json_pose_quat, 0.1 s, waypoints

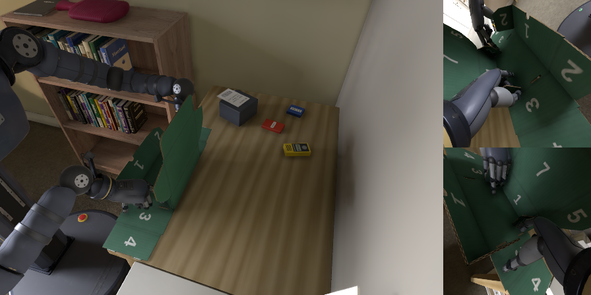R 452 59 805, 8 5 -100, 82 56 9, 93, tips 15 -8 124, 24 100 125, 6 100 125, -10 40 66, -21 39 60. L 493 309 794, 18 8 -98, 2 100 9, 22, tips 17 -54 119, 18 -118 119, 3 -66 121, -13 -81 122, -27 -90 109. Base. Camera 802 -321 1505, -19 68 -71, 97 26 -1
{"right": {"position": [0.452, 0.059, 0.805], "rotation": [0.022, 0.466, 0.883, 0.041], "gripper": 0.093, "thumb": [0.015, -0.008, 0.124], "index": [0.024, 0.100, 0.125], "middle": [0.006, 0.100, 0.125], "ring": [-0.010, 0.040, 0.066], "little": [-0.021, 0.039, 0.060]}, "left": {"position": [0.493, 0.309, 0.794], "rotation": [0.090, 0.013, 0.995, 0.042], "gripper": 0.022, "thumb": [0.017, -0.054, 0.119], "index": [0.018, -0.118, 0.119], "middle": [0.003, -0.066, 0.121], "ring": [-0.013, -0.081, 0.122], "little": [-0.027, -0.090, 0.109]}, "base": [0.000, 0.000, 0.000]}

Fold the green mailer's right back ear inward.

{"right": {"position": [0.481, 0.086, 0.801], "rotation": [0.043, 0.453, 0.890, 0.028], "gripper": 0.094, "index": [0.024, 0.101, 0.125], "middle": [0.006, 0.101, 0.125]}, "left": {"position": [0.491, 0.313, 0.771], "rotation": [0.079, 0.017, 0.995, 0.064], "gripper": 0.008, "thumb": [0.018, -0.058, 0.118], "index": [0.023, -0.114, 0.121], "middle": [0.004, -0.056, 0.119], "little": [-0.027, -0.091, 0.108]}}
